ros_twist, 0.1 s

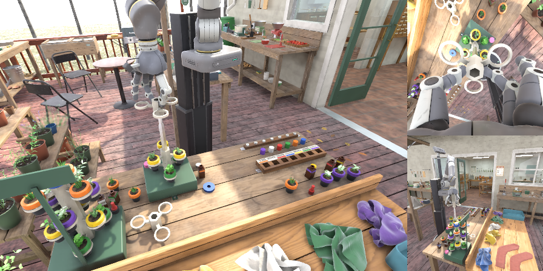R 285 -435 1204, 0 0 -100, -98 -19 0, 32, tips 0 -30 175, 30 95 176, 0 26 177, -30 95 176. Base. Camera 965 -741 1520, -66 51 -55, 62 78 -2

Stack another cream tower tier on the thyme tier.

twist: {linear: {x: 0.001, y: 0.000, z: -0.065}, angular: {x: 0.00, y: 0.00, z: 0.00}}
gripper: {position: 0.018}
thumb: {thumb_x: 0.000, thumb_y: 0.000, thumb_z: 0.000}
index: {index_x: 0.000, index_y: 0.000, index_z: 0.000}
middle: {middle_x: 0.000, middle_y: 0.000, middle_z: 0.000}
ring: {ring_x: 0.000, ring_y: 0.000, ring_z: 0.000}
cmd_vel: {linear: {x: 0.000, y: 0.000}, angular: {z: 0.00}}
